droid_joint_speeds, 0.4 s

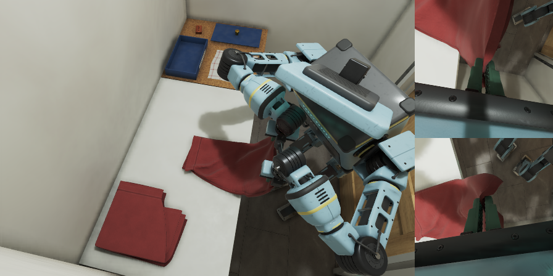R joints 137 11 -86 118 -62 99 55, 306 -30 186, -11 -22 -97, -80 60 -5, 7. L joints 122 37 -72 119 103 -98 -44, 412 113 187, -4 -14 -99, -80 60 -5, 7. Torso joints 358. Base. Camera 772 349 1059, -21 -48 -85, -92 40 0

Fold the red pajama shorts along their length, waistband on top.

[0.01, -0.02, 0.04, -0.04, 0.05, 0.01, 0.00, 0.99, 0.03, 0.01, 0.03, -0.02, 0.07, -0.05, -0.01, 0.94, 0.000, 0.000, 0.000, 0.000]
